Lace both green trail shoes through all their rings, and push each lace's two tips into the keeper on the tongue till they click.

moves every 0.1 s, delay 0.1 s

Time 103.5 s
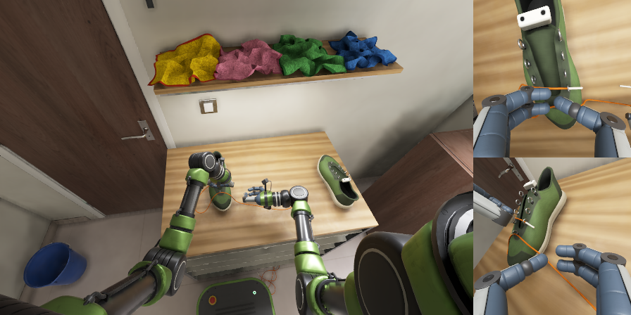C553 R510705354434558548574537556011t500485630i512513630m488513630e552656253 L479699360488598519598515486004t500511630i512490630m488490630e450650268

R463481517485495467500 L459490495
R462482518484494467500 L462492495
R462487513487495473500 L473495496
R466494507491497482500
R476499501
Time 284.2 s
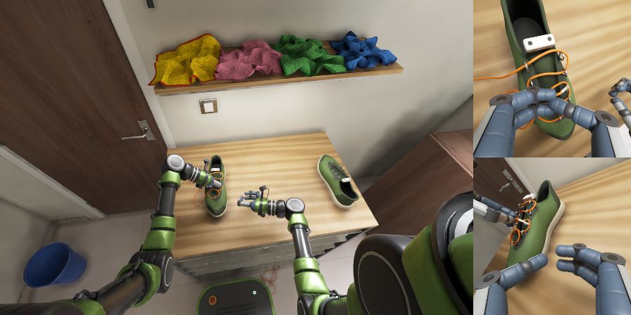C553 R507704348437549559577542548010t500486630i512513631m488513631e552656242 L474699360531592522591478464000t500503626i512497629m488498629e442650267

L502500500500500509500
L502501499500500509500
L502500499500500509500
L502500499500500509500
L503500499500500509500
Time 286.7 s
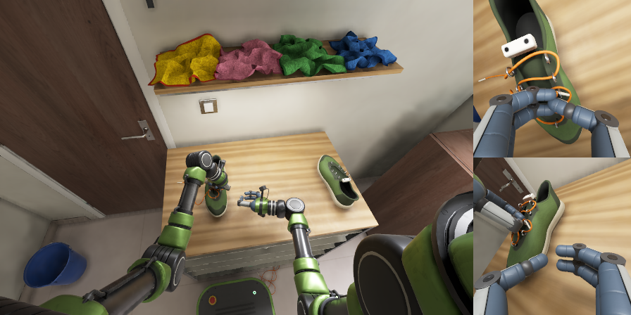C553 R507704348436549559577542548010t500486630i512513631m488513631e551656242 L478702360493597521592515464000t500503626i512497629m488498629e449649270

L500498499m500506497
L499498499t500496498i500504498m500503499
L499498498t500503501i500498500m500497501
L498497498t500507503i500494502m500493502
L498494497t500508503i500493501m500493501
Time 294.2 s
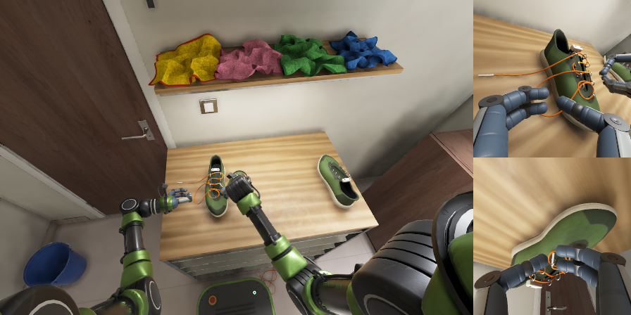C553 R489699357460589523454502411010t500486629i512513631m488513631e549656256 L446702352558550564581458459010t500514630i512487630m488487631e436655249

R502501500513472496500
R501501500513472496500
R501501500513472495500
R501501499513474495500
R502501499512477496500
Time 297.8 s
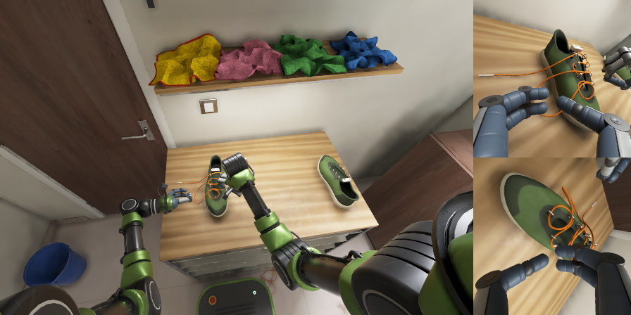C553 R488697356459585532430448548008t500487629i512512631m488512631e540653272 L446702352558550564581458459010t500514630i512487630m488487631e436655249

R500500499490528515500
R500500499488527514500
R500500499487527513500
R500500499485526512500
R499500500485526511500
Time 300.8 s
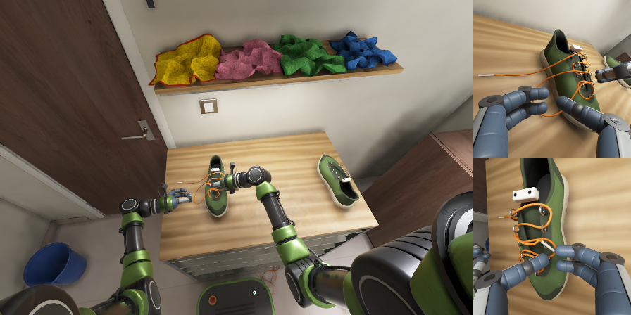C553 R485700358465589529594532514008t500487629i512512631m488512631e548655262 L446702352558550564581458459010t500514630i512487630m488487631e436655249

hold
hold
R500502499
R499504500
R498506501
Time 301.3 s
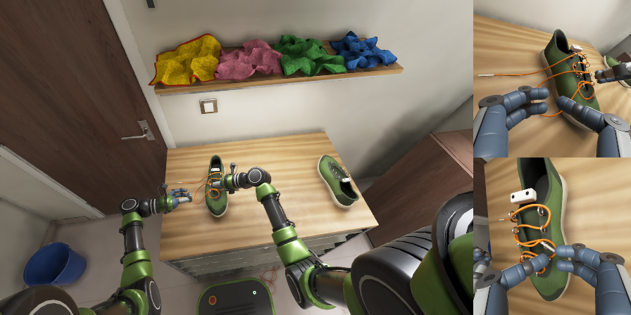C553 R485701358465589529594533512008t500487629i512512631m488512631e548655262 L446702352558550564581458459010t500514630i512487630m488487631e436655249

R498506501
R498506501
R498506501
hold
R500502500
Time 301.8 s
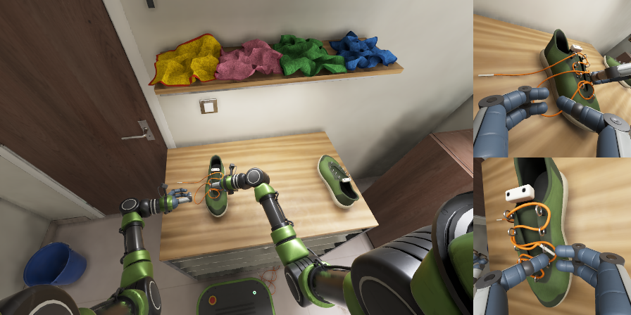C553 R483703359465589529594533512008t500487629i512512631m488512631e548655263 L446702352558550564581458459010t500514630i512487630m488487631e436655249

hold
hold
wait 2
Rt500504500i500496500m500495500
Rt500505500i500495500
R500500499t500505500i500495500m500494500
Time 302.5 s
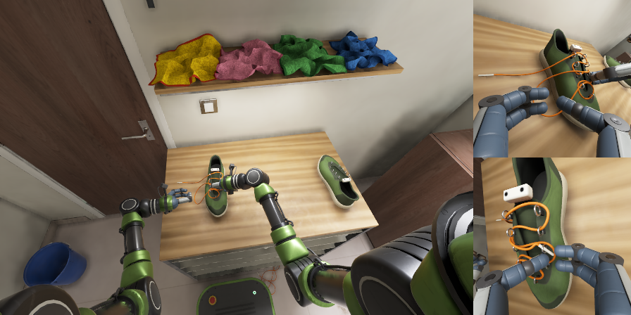C553 R483704359465589529594533512005t500488630i512511631m488510631e548655263 L446702352558550564581458459010t500514630i512487630m488487631e436655249

R500500499t500505500i500495500m500495500
Rt500501499i500499499m500499499
Rt500505497i500497498m500497498
R501501499t500508495i500494497m500494496
Rt500510494i500493496m500492496
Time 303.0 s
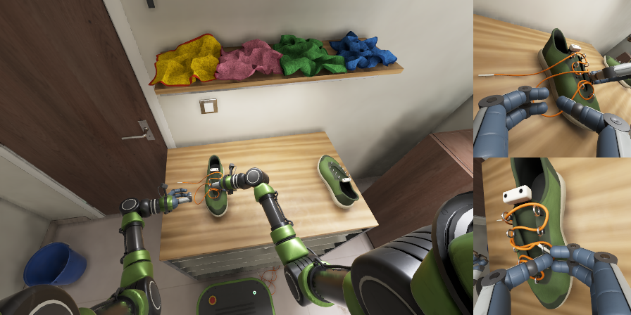C553 R483703359465589529594533512000t500493628i512505630m488504630e548655263 L446702352558550564581458459010t500514630i512487630m488487631e436655249

Ri500494497
Rt500505497i500496498m500495498
Rt500501500i500499500m500499500
Rt500499502i500501501m500500501
Rt500499501m500501500
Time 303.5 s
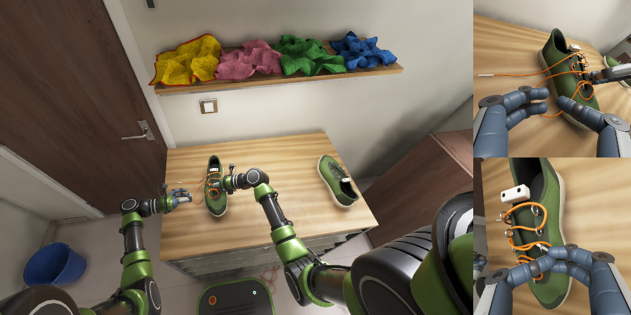C553 R483704359465589529594533512000t500496627i512503629m488503630e548655263 L446702352558550564581458459010t500514630i512487630m488487631e436655249

hold
hold
R504498498i500499500m500499500
R507496497
R512495497
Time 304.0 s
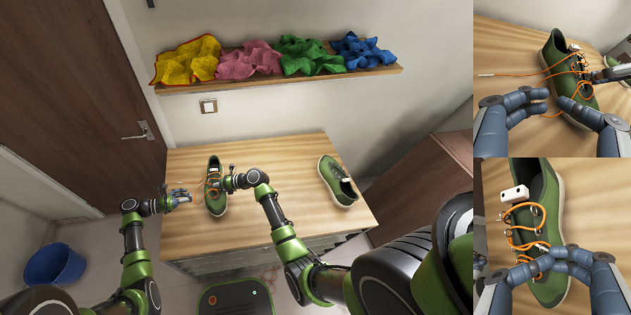C553 R484703359465589529594533512000t500495628i512504630m488504630e548655263 L446702352558550564581458459010t500514630i512487630m488487631e436655249

R514494497t500501500
R511496497m500499499
R507497498
hold
hold
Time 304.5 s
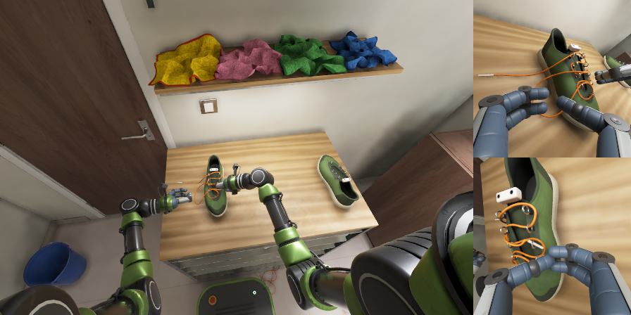C553 R488702358465589529594533512000t500495628i512504630m488504630e549655261 L446702352558550564581458459010t500514630i512487630m488487631e436655249

hold
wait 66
R499497500499504498500t500499500
R498494501497508495500t500494501i500505501m500505501
R497492501496512493500t500486502i500514501m500514501
R497491502495513492500t500484501i500519500m500519500
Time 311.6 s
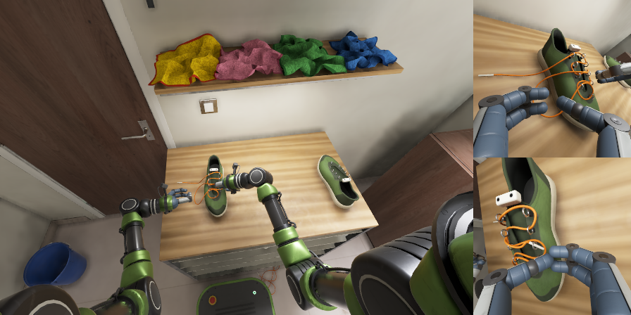C553 R487701358470591529595530507000t500492629i512506631m488506631e549655261 L446702352558550564581458459010t500514630i512487630m488487631e436655249

R496491502496514492500t500485500i500516500m500516500
R496491502496514492500
R496492502497514492500t500496500i500504500
R497493502497513492500
R497494502498512493500
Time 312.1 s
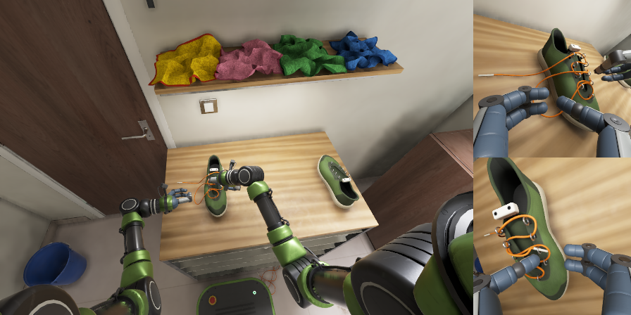C553 R486698360486595528597519487032t500475630i512524631m488524631e547655263 L446702352558550564581458459010t500514630i512487630m488487631e436655249

R496495502498511493500
R496497502498510494500
R497498502499510494500
R497499502499509494500
R497499502500509495500
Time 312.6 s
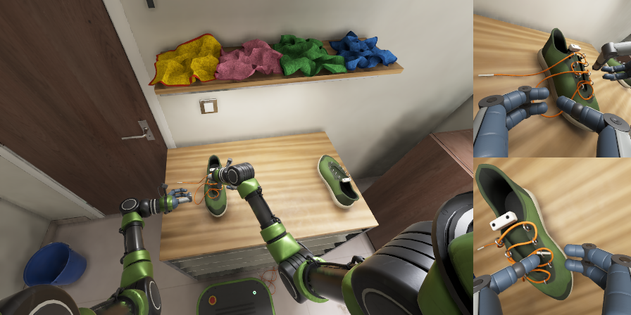C553 R485697361499596526595509472033t500475630i512524631m488524631e544654265 L446702352558550564581458459010t500514630i512487630m488487631e436655249

R496500502500508495500
R496500502500508495500
R497500503500508495500
R497500502500508495500
R498500501
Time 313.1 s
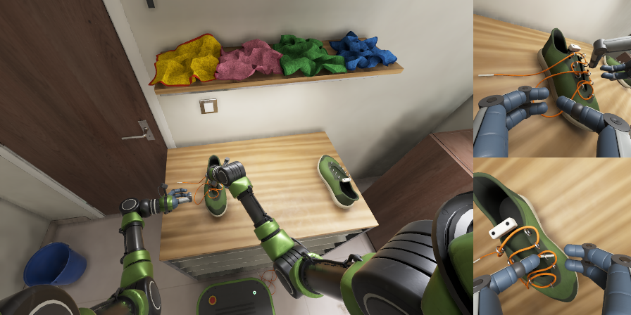C553 R484697362509596525592502461033t500475630i512524631m488524631e541654268 L446702352558550564581458459010t500514630i512487630m488487631e436655249

hold
hold
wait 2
R500502499
R499506499
R498508498
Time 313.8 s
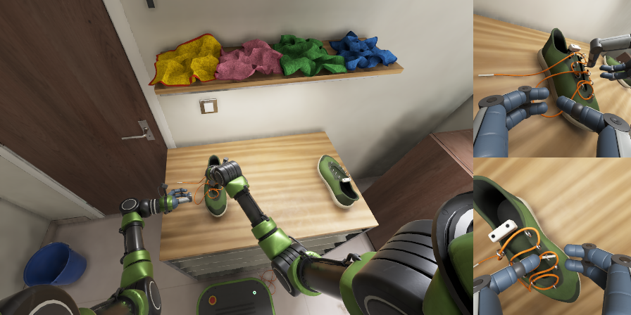C553 R483697362512596525590500457033t500475630i512524631m488524631e540653269 L446702352558550564581458459010t500514630i512487630m488487631e436655249

R499508498
R500506498
R502505498
hold
hold
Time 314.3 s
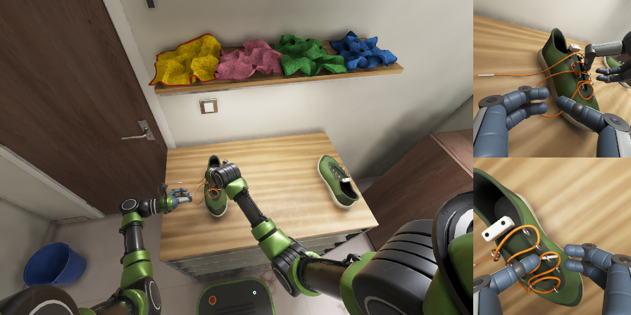C553 R482700362512596525590500457033t500475630i512524631m488524631e540653269 L446702352558550564581458459010t500514630i512487630m488487631e436655249

hold
hold
hold
R501500498
R502501497
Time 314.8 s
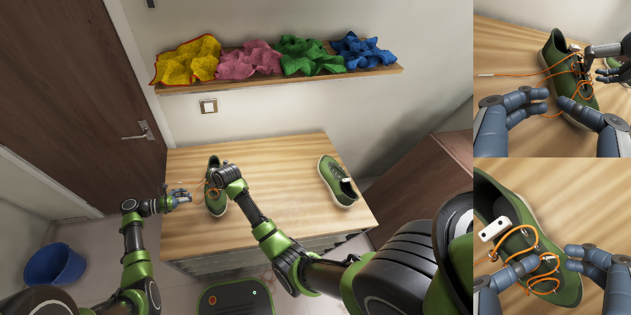C553 R483701362512596525590500457033t500475630i512524631m488524631e540653269 L446702352558550564581458459010t500514630i512487630m488487631e436655249

R503501496
R504501496
R504501496
R503501497
hold
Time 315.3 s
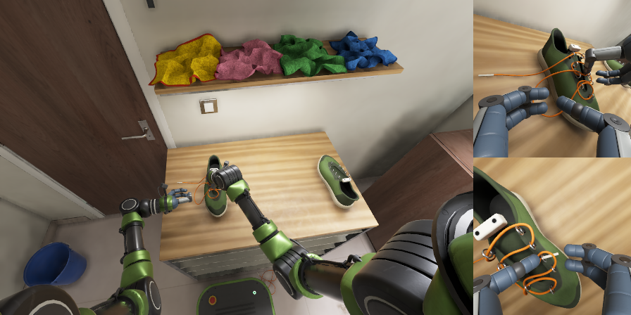C553 R484702361512596525590500457033t500475630i512524631m488524631e541654268 L446702352558550564581458459010t500514630i512487630m488487631e436655249

R502500498
hold
hold
hold
hold
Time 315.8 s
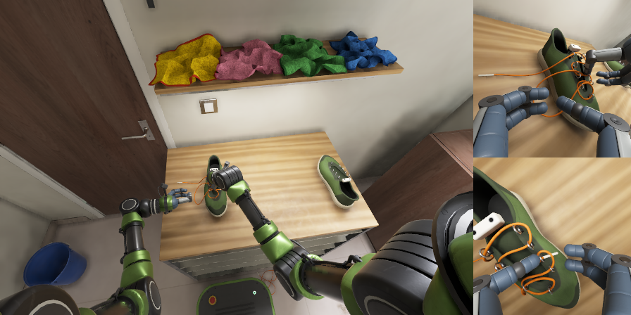C553 R484702360512596525590500457033t500475630i512524631m488524631e541654267 L446702352558550564581458459010t500514630i512487630m488487631e436655249

hold
hold
hold
Rt500500499
hold
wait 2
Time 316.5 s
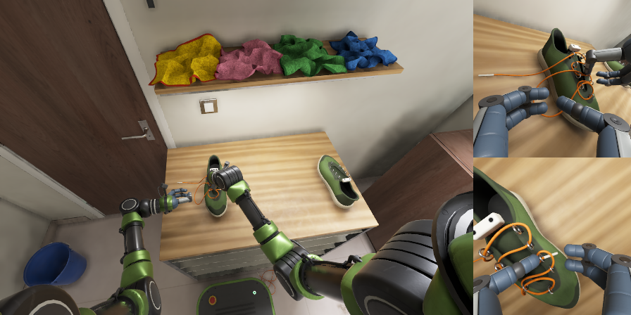C553 R484702360512596525590500457033t500474629i512524631m488524631e541654267 L446702352558550564581458459010t500514630i512487630m488487631e436655249

hold
hold
R500495500
R499491500
R499488500500499502500t500500501
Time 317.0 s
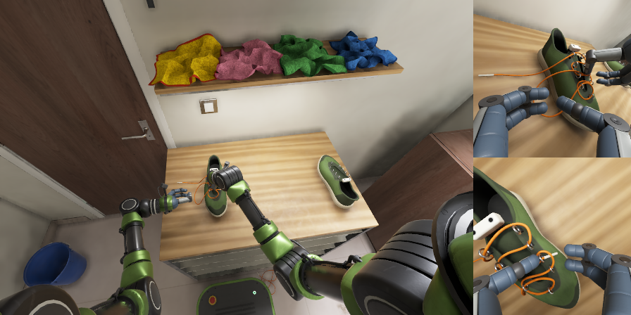C553 R484702360512596525590500457033t500474629i512524631m488524631e541654267 L446702352558550564581458459010t500514630i512487630m488487631e436655249

R500488500500498503500
R501491500
hold
hold
hold
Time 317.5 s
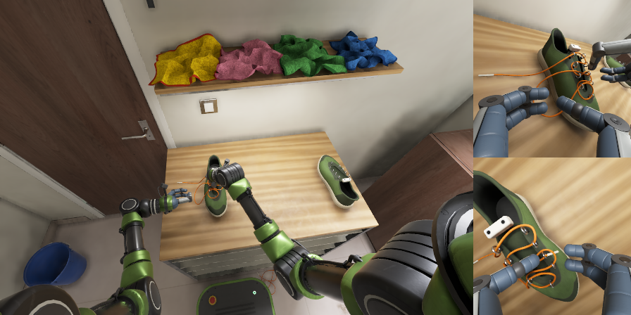C553 R484698361509596525591502459033t500474630i512524631m488524631e541654267 L446702352558550564581458459010t500514630i512487630m488487631e436655249

R503499498499496505500t500505500i500496500m500495500
R506498497498492510500t500512500i500488500m500488500
R509498496498489514500t500505500i500496500m500497500
R510498496498488516500t500506497i500495498m500495498
R510499496499487517500t500504500i500496500m500496500
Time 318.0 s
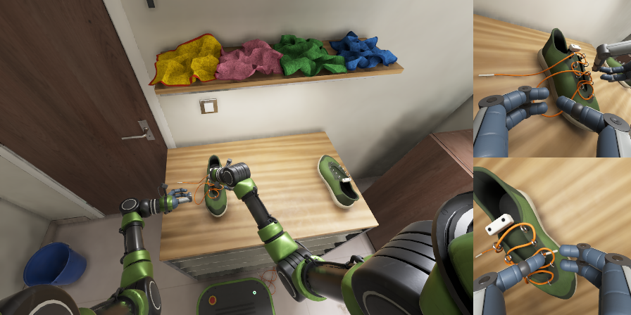C553 R485698360500597524593509465018t500482630i512517631m488517631e544654266 L446702352558550564581458459010t500514630i512487630m488487631e436655249

R509500496499487517500t500506497i500496498m500495498
R508501496500487517500t500511493i500491496m500491496
R507503496501487517500t500501500i500499500m500499500
R505504497502488518500t500505498i500496499m500496499
R504506497502488518500t500496505i500501503m500502503
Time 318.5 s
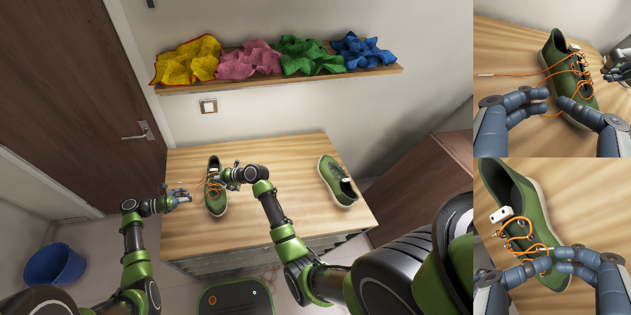C553 R487698359473594520594531482002t500491625i512511628m488510628e548655263 L446702352558550564581458459010t500514630i512487630m488487631e436655249

R504507498502488518500t500501501i500499500m500498500
R503507498503488518500t500496503i500501502m500502502
R502507498504489517500i500501501
R502506498504490515500
R501504499503493511500m500501500
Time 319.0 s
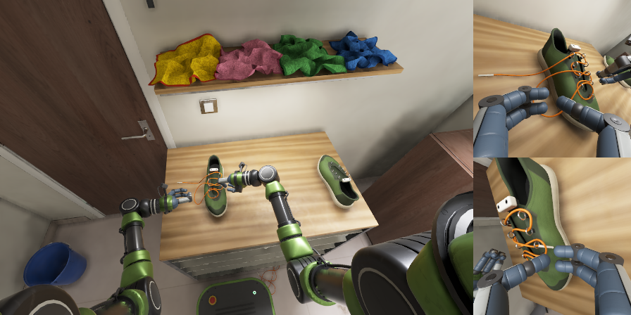C553 R488701358448584517585553499006t500488629i512511630m488511630e549655264 L446702352558550564581458459010t500514630i512487630m488487631e436655249

hold
hold
hold
hold
R500502499501498499500
R499504499503496497500
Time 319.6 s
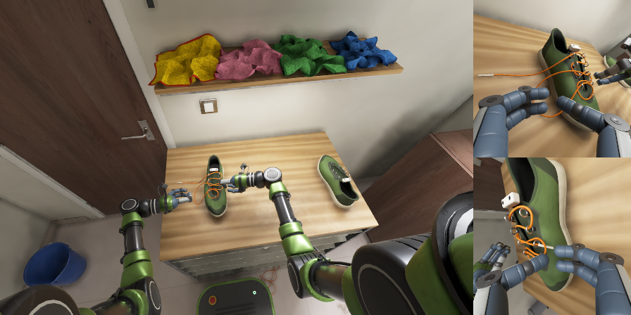C553 R488702358439578516579561505008t500487629i512512631m488512631e550655266 L446702352558550564581458459010t500514630i512487630m488487631e436655249

R498505499504494496500
R497506499505493496500
R497506499505493496500
R497506499505493496500
R497506499505493496500
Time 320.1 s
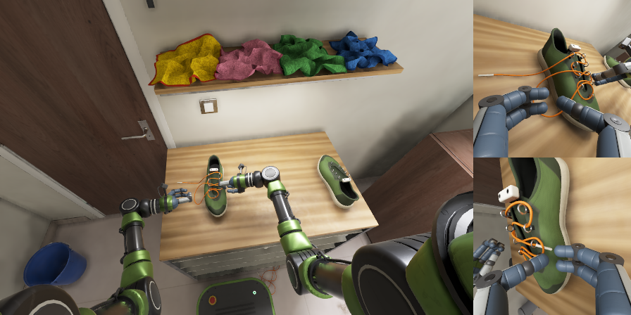C553 R487704358441580515581557514008t500487629i512512631m488512631e549654268 L446702352558550564581458459010t500514630i512487630m488487631e436655249

R496505499505494496500
R496503500503495497500
R496500501
R496498501
R496497500
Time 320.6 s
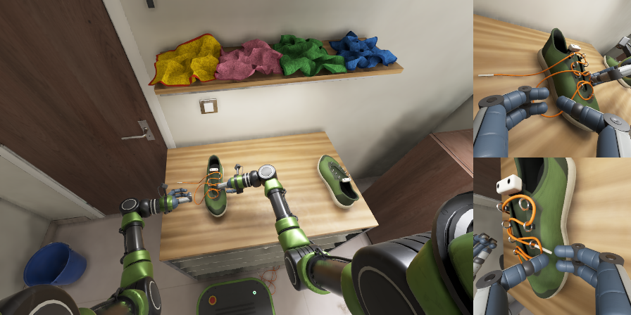C553 R485706358444581515582552524008t500487629i512512631m488512631e548654271 L446702352558550564581458459010t500514630i512487630m488487631e436655249

R497498500
R499498500501500500500
hold
R500499499
hold
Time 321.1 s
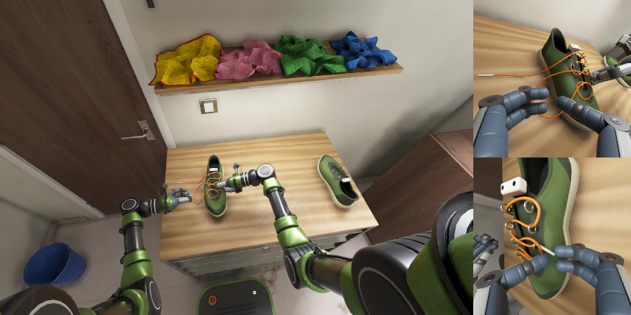C553 R484705359444582515582552524008t500487629i512512631m488512631e548654271 L446702352558550564581458459010t500514630i512487630m488487631e436655249

hold
Rt500505500i500495500m500495500
hold
R500500499t500505500i500495500m500495500
Rt500505500i500495500m500495500
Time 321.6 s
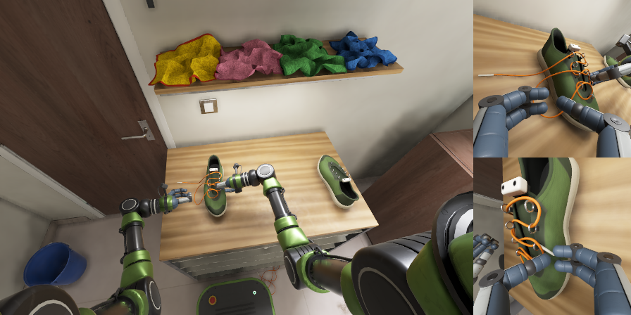C553 R484705359444582515582552525001t500491629i512509631m488509631e548654271 L446702352558550564581458459010t500514630i512487630m488487631e436655249

Rt500505500i500495500m500495500
Rt500505500i500495500m500495500
Rt500501500i500499499m500499500
Rt500504497i500495497m500496498
Rt500506496i500494496m500495497
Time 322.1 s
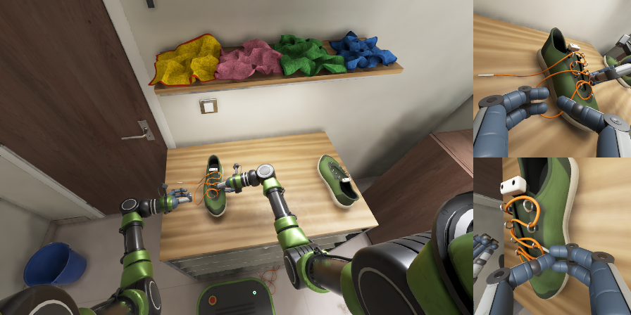C553 R484705359444582515582552524000t500496630i512505632m488504632e548654271 L446702352558550564581458459010t500514630i512487630m488487631e436655249

R500499499
Rt500503498i500496497m500497498
hold
hold
hold
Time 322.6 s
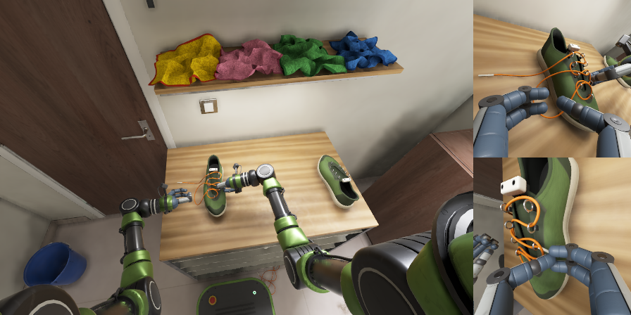C553 R484705359444582515582552524000t500496629i512504631m488503631e548654271 L446702352558550564581458459010t500514630i512487630m488487631e436655249

R502499499
R507498498
R512496498
R516494497
R515494497
R511496498
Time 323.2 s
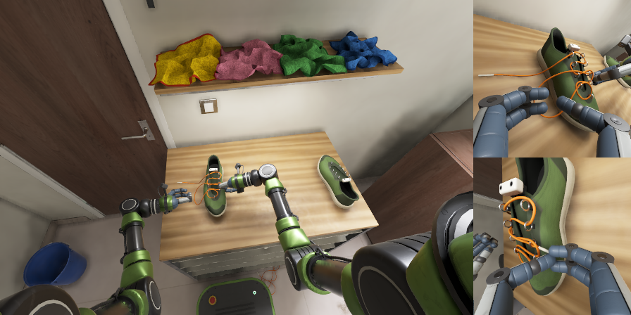C553 R487705358444581515582552525000t500496629i512504631m488503631e549654270 L446702352558550564581458459010t500514630i512487630m488487631e436655249

hold
hold
hold
hold
hold
R510499495501500497500
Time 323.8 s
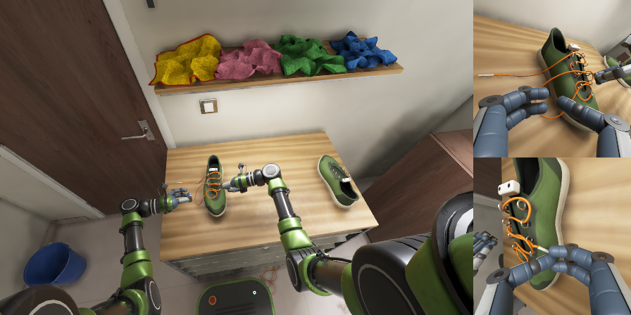C553 R490704358444582515582552524000t500496629i512504631m488503631e549654269 L446702352558550564581458459010t500514630i512487630m488487631e436655249

R521500490502499494500
R537501483504498489500
R551501477505497485500
R563501472506497481500
R571502468507496478500
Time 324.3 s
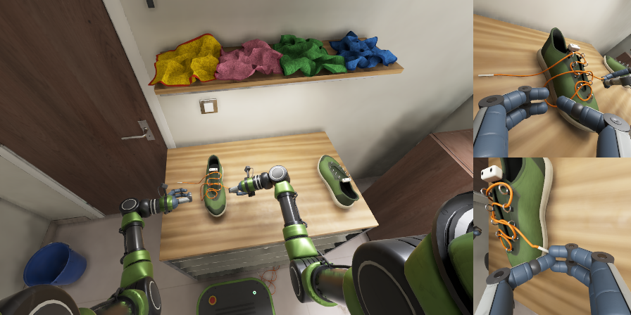C553 R502704353454587518587540528000t500496629i512504631m488503631e551655263 L446702352558550564581458459010t500514630i512487630m488487631e436655249

R575503466507496476500
R577503465506495476500
R578503466505495475500
R578503466505495475500
R578503465505495475500
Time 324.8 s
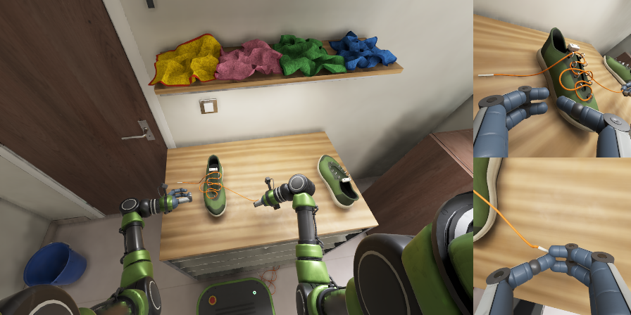C553 R533706340482595525593508536000t500496629i512504631m488503631e552656248 L446702352558550564581458459010t500514630i512487630m488487631e436655249

R577503465504495475500
R574503466504496476500
R568503469503496477500
R555503475502497481500
R541502482501496485500
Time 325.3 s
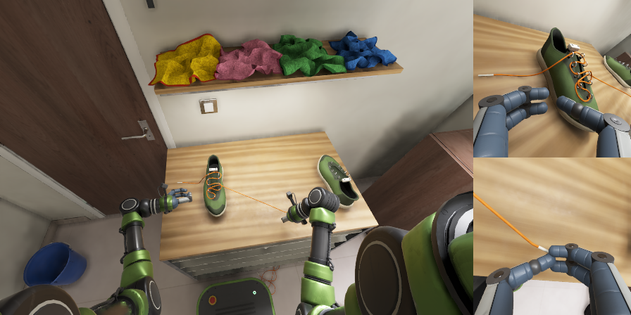C553 R563707327511595530588476541000t500496629i512504631m488503631e548655236 L446702352558550564581458459010t500514630i512487630m488487631e435655250

R522502492499492490500
R505503501498485493500
R491504511499474493500
R481505517500464491500
R475506522501455487500
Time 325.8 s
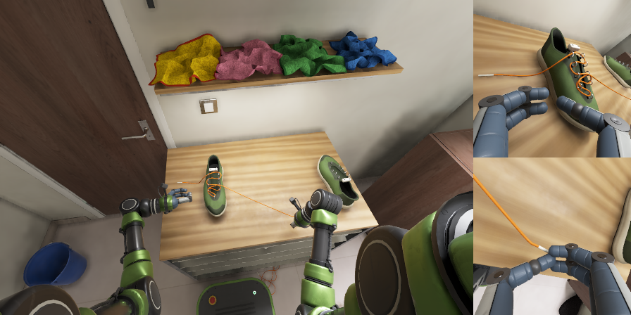C553 R569708326518593533574465558000t500496629i512504631m488503631e547654235 L446702352558550564581458459010t500514630i512487630m488487631e436655250

R471507525501450485500
R469507527500448484500
R468507527499447483500
R468507528497447482500
R468507528495447482500
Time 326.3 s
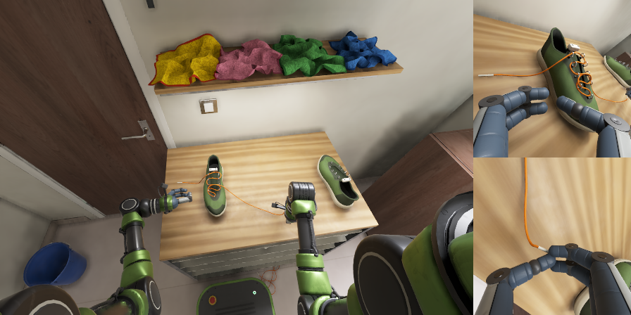C553 R557711337510589544511456589000t500496629i512504631m488503631e552656241 L446702352558550564581458459010t500514630i512487630m488487631e436655250

R468507528492447482500
R468506528489447482500
R468506528485448483500
R468506528482449483500
R468506527478450484500
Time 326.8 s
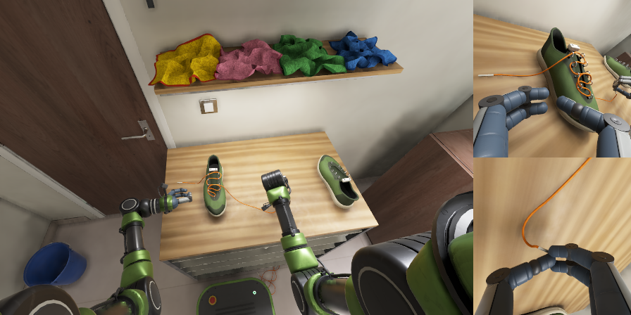C553 R544715349503594535438474574000t500496629i512504631m488503631e551656256 L446702352558550564581458459010t500514630i512487630m488487631e436655249

R466506526475451485500
R463506524476452488500
R458506522478451492500
R449507519484450496500
R442508517489450500500
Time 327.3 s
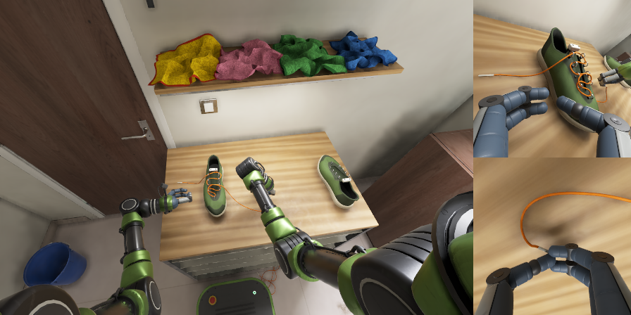C553 R529718359505600506402504518000t500496629i512504631m488503631e542651278 L446702351558550564581458459010t500514630i512487630m488487631e436655249

R442509513494456503500
R448510510497465504500
R460511507499477503500
R473512505500488503500
R485508503501495502500
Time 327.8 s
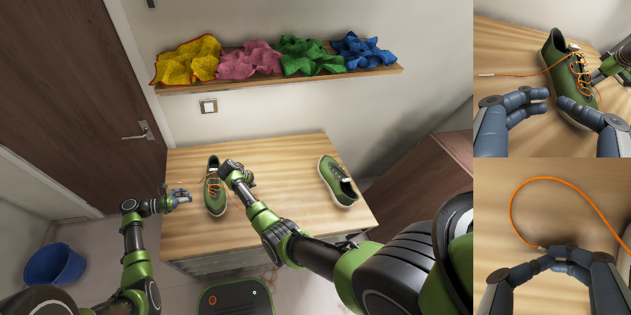C553 R508722364502600499406502467000t500496629i512504631m488503631e533647285 L446702352558550564581458459010t500514630i512487630m488487631e436655249

hold
hold
R500500499
hold
hold
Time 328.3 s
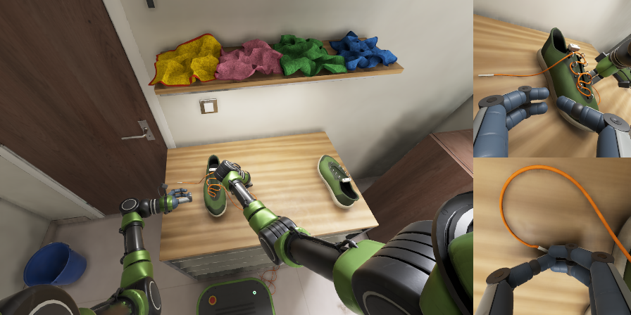C553 R505724365501600500407501464000t500496629i512504631m488503631e531646286 L446702351558550564581458459010t500514630i512487630m488487631e436655249

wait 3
Rt500502499i500497498m500498499
Rt500496500i500503499m500504500
Rt500490501i500508500m500509500
Rt500489501i500510500m500510500
Ri500508500m500508500
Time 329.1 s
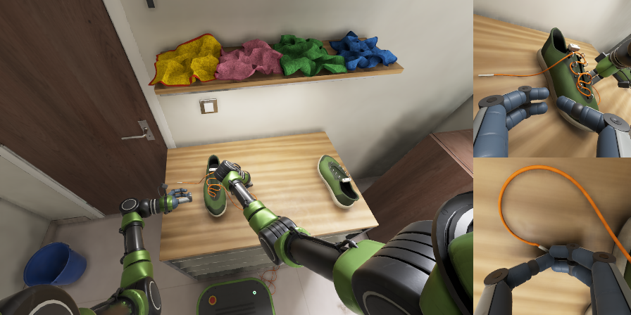C553 R505724365501600500406501465000t500492629i512507631m488507631e531646286 L446702351558550564581458459010t500514630i512487630m488487631e436655249

hold
hold
hold
hold
hold
